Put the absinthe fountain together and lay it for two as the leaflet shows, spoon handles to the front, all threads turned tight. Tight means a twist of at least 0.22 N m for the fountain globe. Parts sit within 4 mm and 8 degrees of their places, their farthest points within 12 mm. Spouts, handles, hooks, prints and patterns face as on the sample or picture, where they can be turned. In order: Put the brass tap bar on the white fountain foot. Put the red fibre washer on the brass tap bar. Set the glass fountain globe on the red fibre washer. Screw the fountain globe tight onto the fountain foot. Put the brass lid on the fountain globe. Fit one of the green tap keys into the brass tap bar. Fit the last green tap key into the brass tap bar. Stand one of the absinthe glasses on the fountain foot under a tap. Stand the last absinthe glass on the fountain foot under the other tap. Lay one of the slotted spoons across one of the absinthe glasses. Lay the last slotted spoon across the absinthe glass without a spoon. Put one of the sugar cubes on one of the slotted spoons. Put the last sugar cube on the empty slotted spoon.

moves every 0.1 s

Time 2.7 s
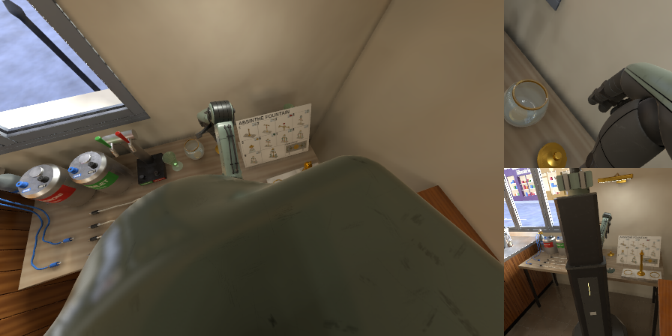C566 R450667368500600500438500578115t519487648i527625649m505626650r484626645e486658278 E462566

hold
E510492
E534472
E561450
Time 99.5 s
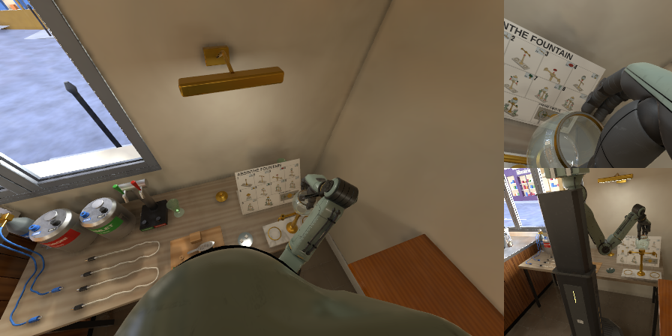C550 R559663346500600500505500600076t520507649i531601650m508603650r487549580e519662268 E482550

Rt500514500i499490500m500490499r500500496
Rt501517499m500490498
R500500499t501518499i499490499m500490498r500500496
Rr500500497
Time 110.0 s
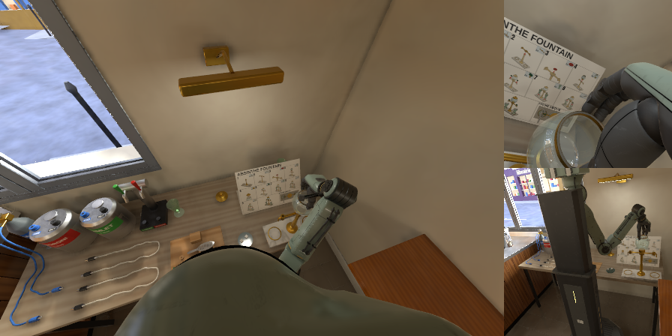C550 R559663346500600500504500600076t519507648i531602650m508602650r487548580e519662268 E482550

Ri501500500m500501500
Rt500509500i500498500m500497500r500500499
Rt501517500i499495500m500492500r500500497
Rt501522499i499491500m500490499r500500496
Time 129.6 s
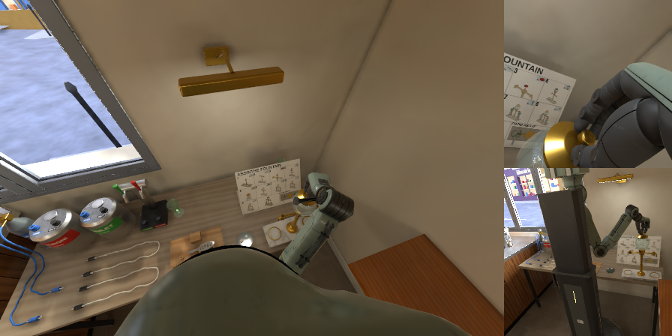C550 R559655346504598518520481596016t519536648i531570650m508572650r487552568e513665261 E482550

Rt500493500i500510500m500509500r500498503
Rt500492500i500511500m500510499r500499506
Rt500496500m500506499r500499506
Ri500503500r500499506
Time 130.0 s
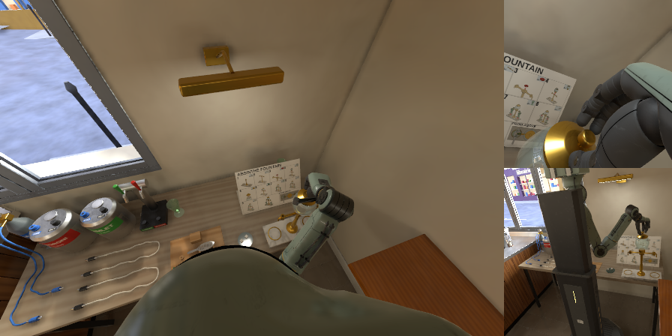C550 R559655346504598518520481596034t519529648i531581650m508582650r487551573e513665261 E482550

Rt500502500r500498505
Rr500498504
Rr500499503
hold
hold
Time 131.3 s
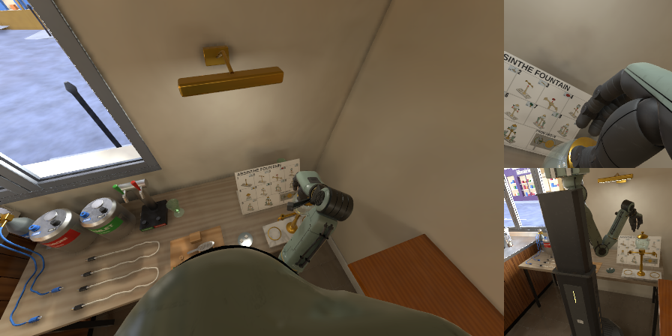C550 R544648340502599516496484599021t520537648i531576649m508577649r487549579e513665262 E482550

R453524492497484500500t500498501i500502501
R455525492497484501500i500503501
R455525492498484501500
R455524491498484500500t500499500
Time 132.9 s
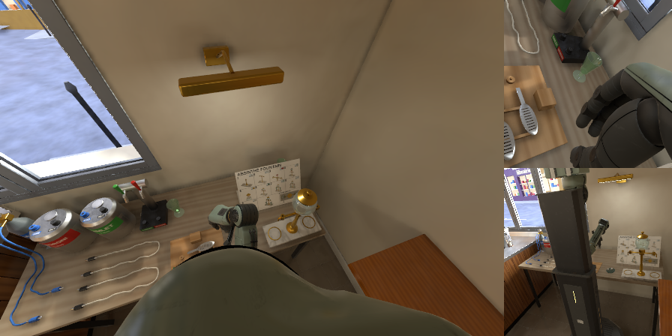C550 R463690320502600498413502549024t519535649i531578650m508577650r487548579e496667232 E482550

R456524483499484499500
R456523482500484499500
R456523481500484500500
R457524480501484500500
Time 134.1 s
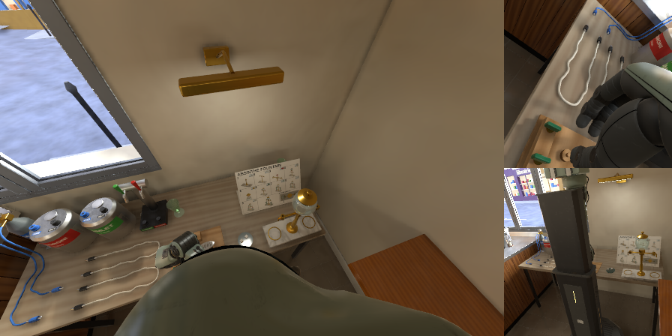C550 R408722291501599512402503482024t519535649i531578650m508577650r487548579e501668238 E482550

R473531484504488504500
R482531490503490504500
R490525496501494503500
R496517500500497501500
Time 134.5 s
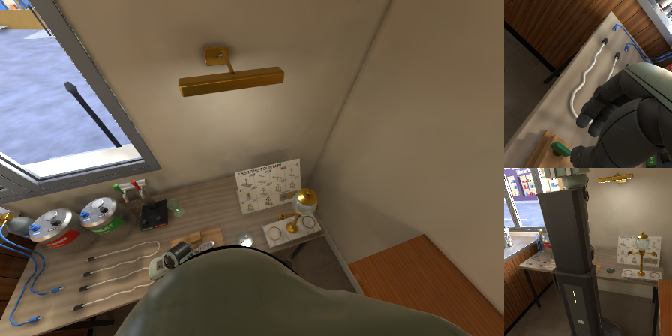C550 R400735286495599516405501468024t519535649i531578650m508577650r487548579e499668240 E482550

R499509501500499501500
hold
hold
hold
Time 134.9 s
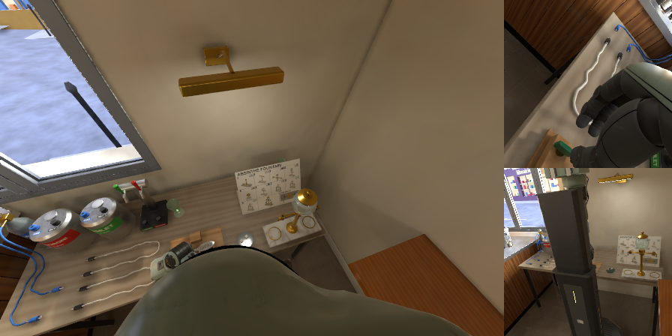C550 R399737286494599516406500467024t519535649i531578650m508577650r487548579e498668241 E482550

R500505501t500502500i500498500
R501511502t500506498i500496499m500498499r500501499
R501515502t500502500i500498500m500499500r500501500
R501517502t500499500r500500501
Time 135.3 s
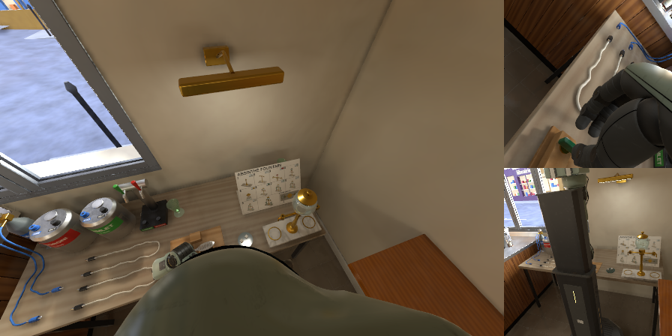C550 R399741286494599516406500467018t520538648i531575650m508576649r487549579e497668241 E482550

R500515502i500501500
R500512501
R499509501
R500508500
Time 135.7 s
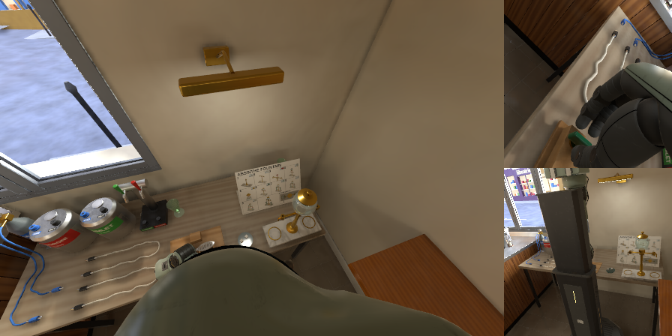C550 R399747287494599516406500467021t519536648i531576650m508576649r487548580e496668242 E482550

R500504500
hold
hold
R500500500t500501500i500499500m500499500
Rt500504500i500496500m500496500
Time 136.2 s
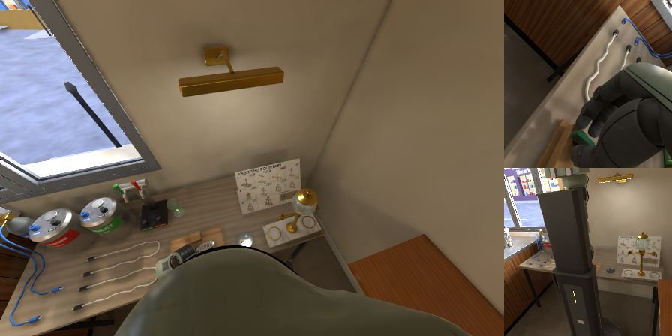C550 R399748287494598516406500467020t519537648i531575650m508576650r487548580e496668242 E482550

Ri500496500m500496500
Rt500504500i500495500m500495500
Rt500503500i500495500m500495500
Rt500503500i500495500m500495500
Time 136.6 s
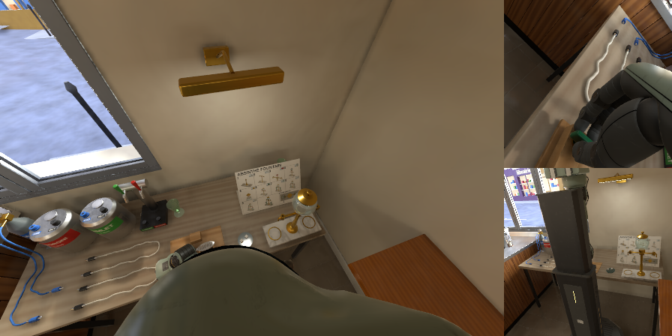C550 R399748287494598516406500467008t520541648i531569650m508569650r487548580e496668243 E482550

Rt500503500i500495500m500495500
Rt500503500i500495500m500495500
Rt500502499i500499499m500499499
Rt501509497i499496498m499497498r500500497
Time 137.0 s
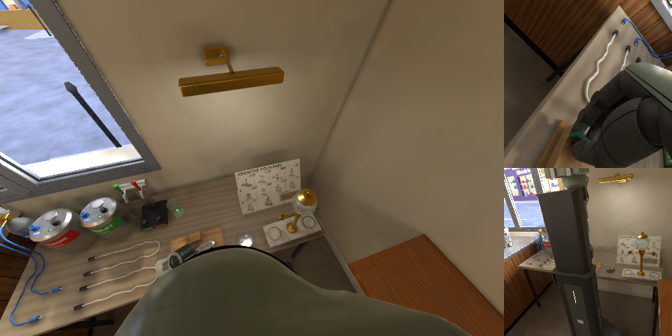C550 R399748287494598516406500467005t520542649i531566650m509567650r487548580e496668243 E482550

Rt501515495i498494497m499494497r500500496
Rt502517494i498492497m499493496
Rt502516495m499492496r500500496
hold
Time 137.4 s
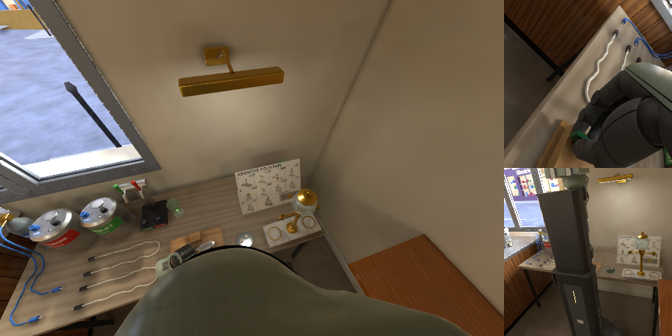C550 R399748287494598516406500467003t520544648i530566650m508566649r487548574e496668243 E482550

Ri498491497r500500497
Rr500501497
hold
R500499500r500501497
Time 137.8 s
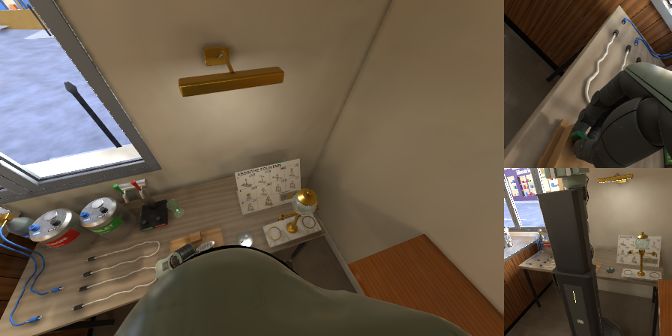C550 R399748287494598516406500467003t520544648i530566650m507566649r487549571e496668242 E482550

R500493500
R500485500r500501497
R502479501500502500500
R504475503499504499500
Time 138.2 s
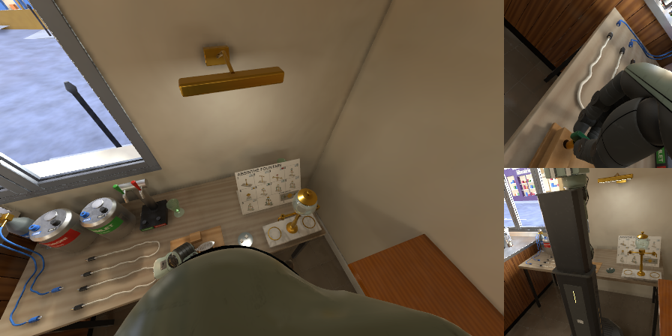C550 R400741287495599516405500469003t519544648i530566650m507566649r487550568e497668241 E482550

R513471509498506498500t501516495m500493497r500502499
R524469516497509497500
R534472521496511496500
R540476525495512495500
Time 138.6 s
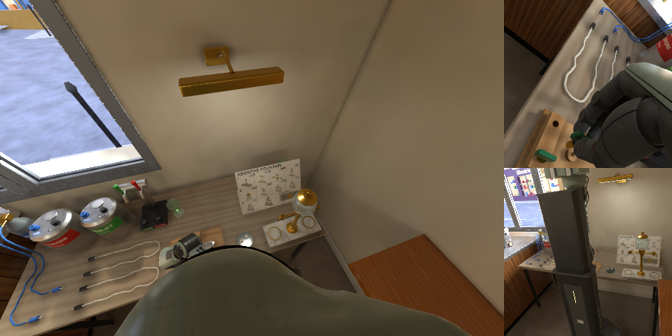C550 R412728294501599511402503482003t519544648i530566650m508566650r487552567e501668238 E482550

R543480527495513495500
R544481527495513496500
R544481526496513497500
R544481525497513497500
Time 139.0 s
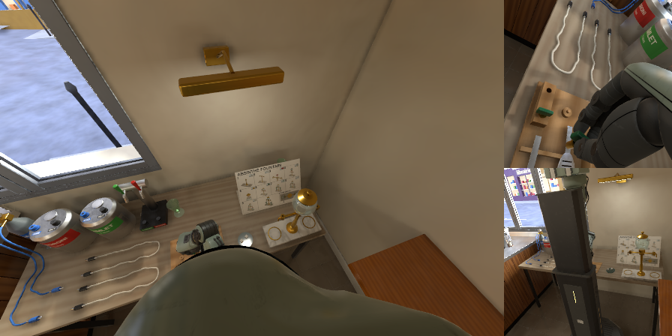C550 R431719306506600504400506502003t519544648i530566650m508566650r487552567e501668234 E482550

R546481524498514497500
R546481523499515497500
R546481522500515498500
R547480521500514498500
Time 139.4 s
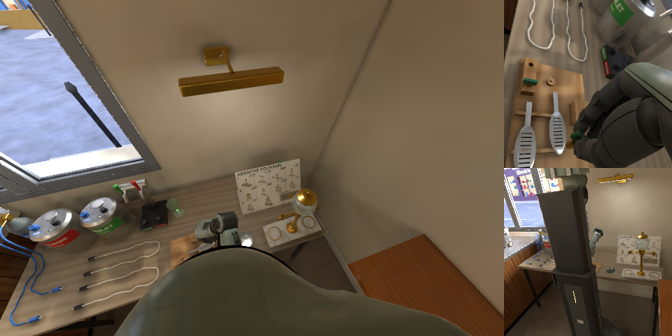C550 R451711315508600501403507523003t519544648i530566650m508566650r487552567e499667231 E482550

R547480519500514498500
R548480518501515498500
R549480517501516498500
R549480515501515498500
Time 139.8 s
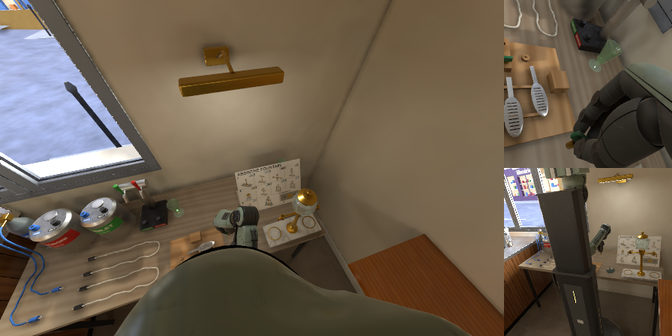C550 R472702323509600499411508545003t519544648i530566650m508566650r487552567e495667232 E482550

R549479514502515498500
R549479514502516498500
R549480513502516498500
R549479512502516498500
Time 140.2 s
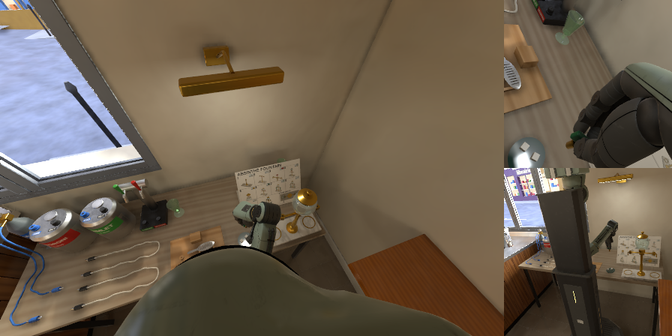C550 R494692328510600501424507565003t519544648i530566650m508566650r487552567e494668236 E482550

R549479511503516498500
R550479511503516498500
R550478510503516497500
R549478510504516497500
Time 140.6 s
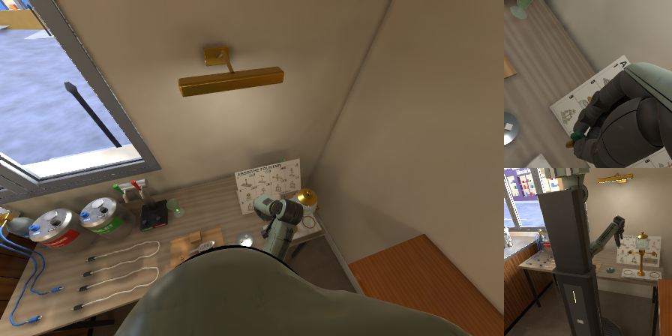C550 R515683333512599503442505582003t519544648i530566650m508566650r487552567e496668243 E482550

R549480509504517498500
R548485509504517498500
R541498508504516497500
R530510506503513497500
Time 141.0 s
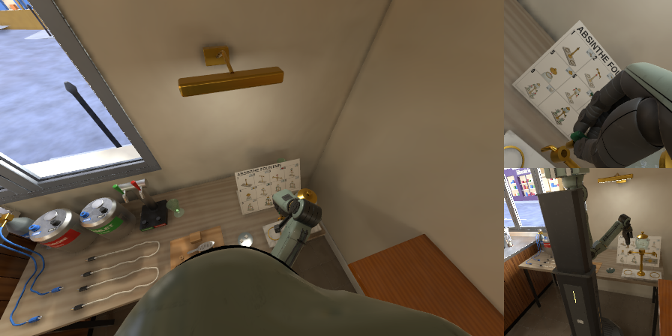C550 R534679336515599505464500593003t519544648i530566650m508566650r487552567e499668248 E482550

R516516503502508498500
R505516501501504499500
R500510500
hold
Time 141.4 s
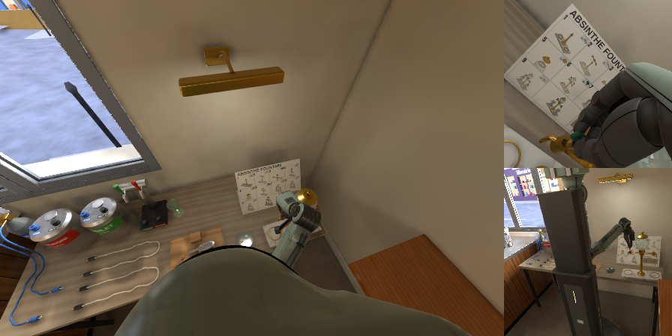C550 R537684337516599506469500595003t519544648i530566650m508566650r487552567e498668246 E482550

R500501500500500499500
hold
hold
R499503504501500501500
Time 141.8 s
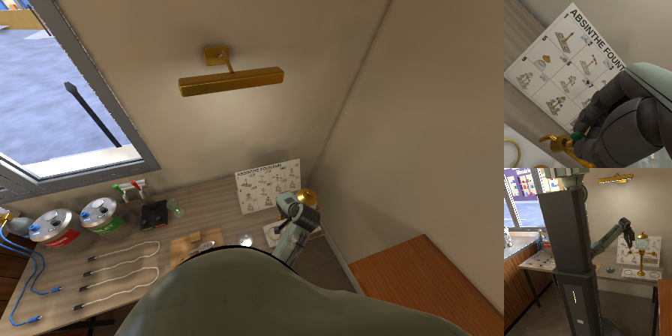C550 R537685337517598506469500595003t519544648i530566650m508566650r487552567e497668245 E482550

R499507507503500502500
R499509505
R500510502
R500510500
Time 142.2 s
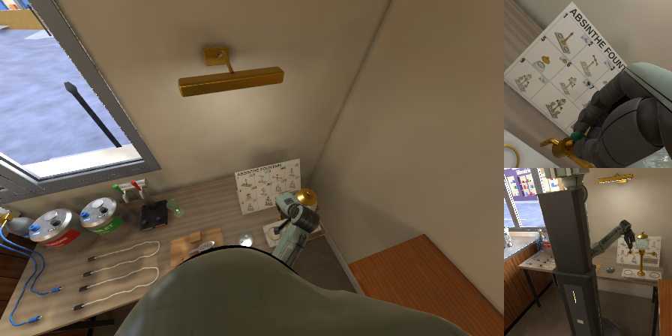C550 R537689339515599508469497595003t519544648i530566650m508566650r487552567e496668244 E482550

R500509500
R499509500
R499510500
hold
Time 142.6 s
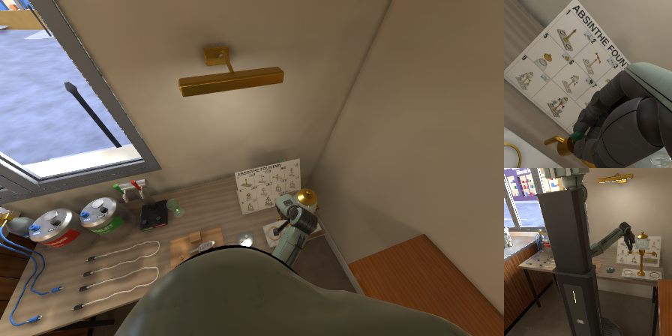C550 R536692339515599508469497595003t519544648i530566650m508566650r487552567e495668243 E482550

R500504500
hold
hold
R500502500t502518493i499490496m499490495
R500504500t503524491i498487495m499488494
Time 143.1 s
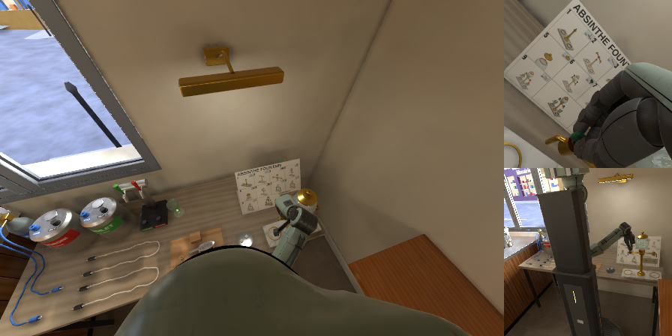C550 R537692339515598508469497595002t519544648i531566650m508566649r487552567e495668243 E482550

R500505500t503524490
R499506500
R499506500t503524490
R500507500
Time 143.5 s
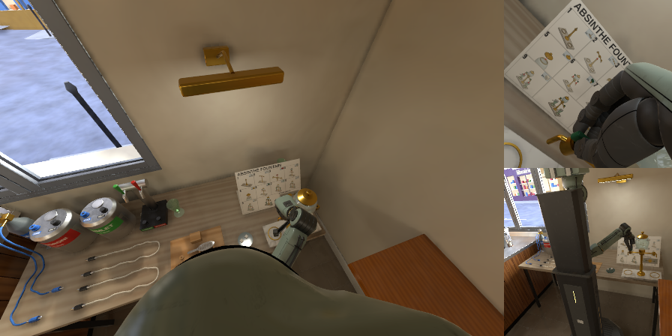C550 R537694340515598509469496595002t519545648i531565650m508566649r487552567e495668242 E482550

hold
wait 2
R500504500t502513496i499494497m500494497
R500502500t500501500i500501500m500500501
Rt500499500m500501500
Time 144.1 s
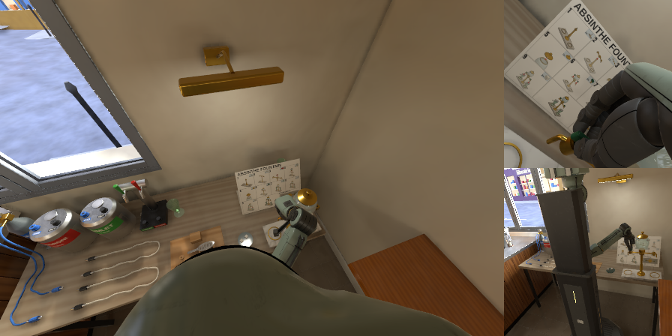C550 R537693339515598509469497595004t519544648i531566650m508567650r487552567e495668242 E482550

hold
Rt500500499i500501500m500501499
Rt500500499
Rt500496500i500505500m500505500r500500501
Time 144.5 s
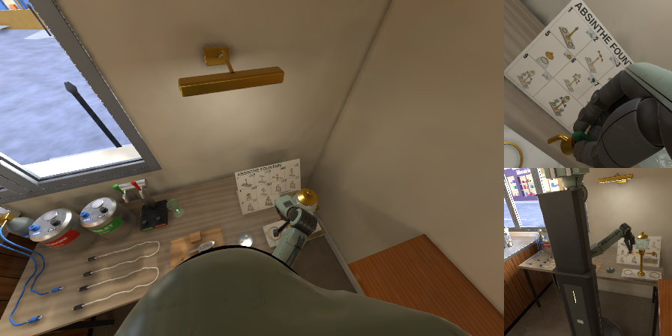C550 R537694339515599508469497595007t519542648i531567650m508568649r487552567e495668242 E482550

Rt501493501i500508500m500507501r500498505
Rr500496508
Rt500498500r500497508
Rm500501500r500499506
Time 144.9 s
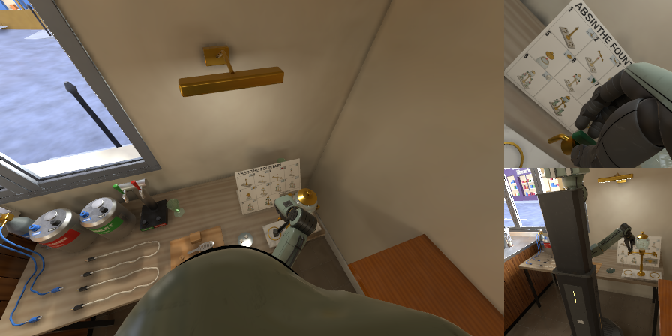C550 R537694339515599508469497595020t519536648i531575650m508575650r487548575e495668242 E482550

Rt500501500r500500504
Rr500500503
hold
hold
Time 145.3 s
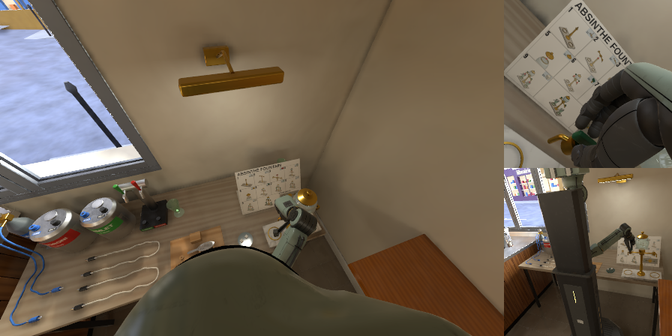C550 R537694339515599508469497595019t519537648i531575650m508575650r487548579e495668242 E482550

R498492499t500498500i500502500m500502500
R496483498
R492475497499497500500m500502500
R485473495498493501500
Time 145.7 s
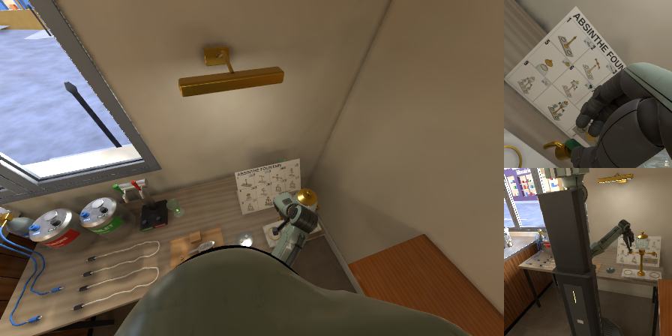C550 R534686338515599508466498594023t519535648i531577650m508578650r487548579e496668243 E482550

R472483493498488502500
R461498490496484503500
R453511489495482503500
R451518488496481503500
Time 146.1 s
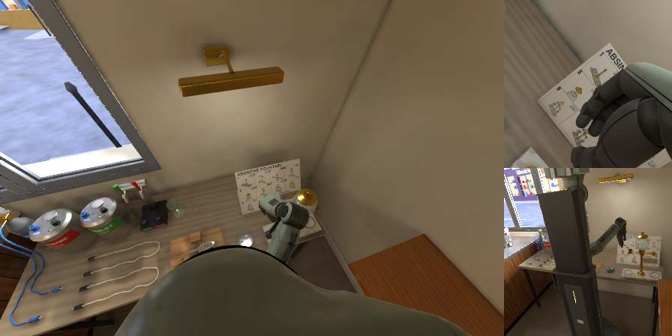C550 R516686333510599505444501583024t519535648i531577650m508578650r487548579e495668242 E482550

R451521488496481503500
R451521488496482503500
R451521487496482503500
R451520487496482503500
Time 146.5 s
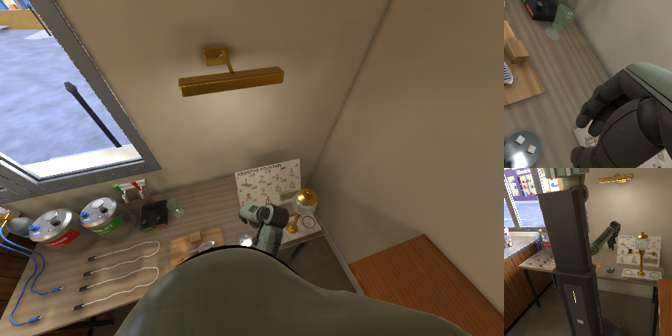C550 R494695328506600501424504564024t519535648i531577650m508578650r487548579e493668235 E482550

R451520486496482503500
R450520485497482502500
R451520484497482502500
R451519483497483503500
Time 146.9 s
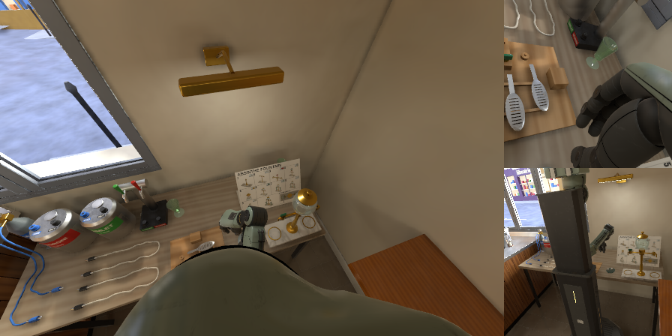C550 R473704321505600498409505541024t519535648i531577650m508578650r487548579e494667232 E482550

R451519483498483503500
R451519482498483502500
R452519480498483502500
R453518479498483502500
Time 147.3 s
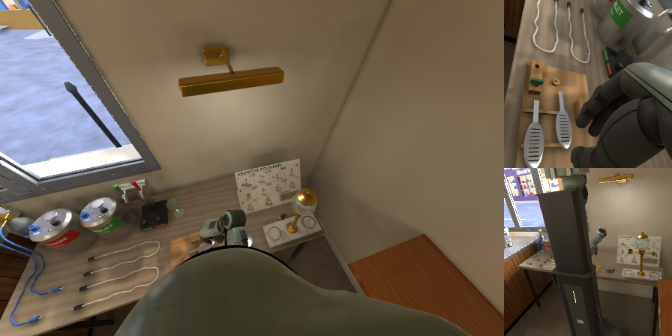C550 R452712312505600495401505516024t519535648i531577650m508578650r487548579e497667232 E482550

R453518478499484502500
R453517477500484502500
R453517475501484503500
R453517475501485503500
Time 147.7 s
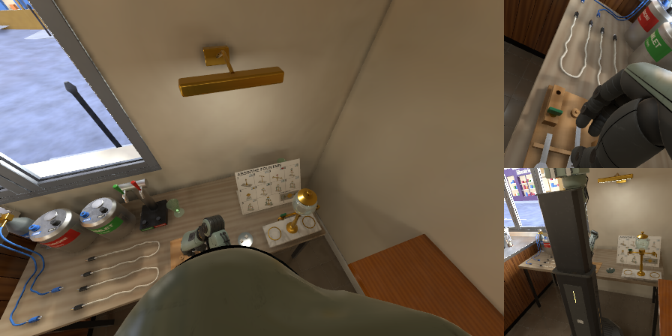C550 R431719302504600497400504492024t519535648i531577650m508578650r487548579e499668235 E482550

R454520475502485503500
R458522477502485504500
R468528481501487504500
R478531487501490503500
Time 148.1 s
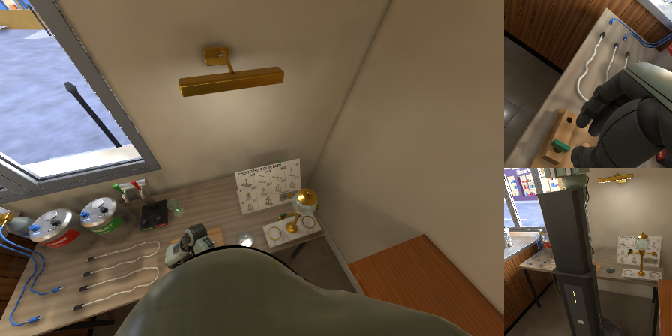C550 R415730293502600500404501472024t519535648i531577650m508578650r487548580e498668240 E482550

R489527494500494502500
R496519498
R499509500
hold
